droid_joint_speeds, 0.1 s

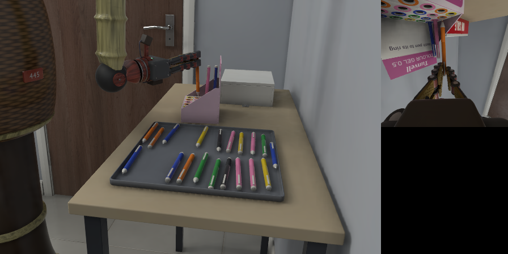R joints -20 37 83 62 137 96 -1, 472 366 169, 45 89 8, -89 45 1, 9. Torso joints 422. Base. Camera 893 -656 347, -36 87 -34, 92 39 2

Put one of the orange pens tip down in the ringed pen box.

[0.01, 0.17, -0.05, -0.12, -0.03, -0.14, -0.06, 1.00, 0.000, 0.000, 0.000, 0.00]
